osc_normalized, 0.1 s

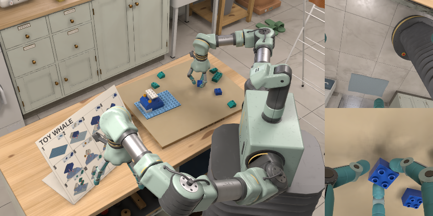R 266 -587 940, 0 0 -100, -100 -4 0, 33, tips 0 -23 147, 22 12 148, -22 12 148. L 507 219 1199, 0 0 -100, 0 -100 0, 142, tips 0 82 147, 71 -41 147, -71 -41 147. Base. Camera 300 1015 2253, 7 -73 -68, -99 -10 1

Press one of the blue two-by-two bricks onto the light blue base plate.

[0.120, 0.085, 0.006, 0.000, 0.001, -0.225, 0.76, 0.000, 0.000, 0.000, 0.000, 0.000, 0.000, 0.000, 0.000, 0.000, 0.002, 0.000, -0.001, 0.000, 0.000, 0.000, -1.00, 0.000, 0.000, 0.000, 0.000, 0.000, 0.000, 0.000, 0.000, 0.000, 0.000, 0.000, 0.000]
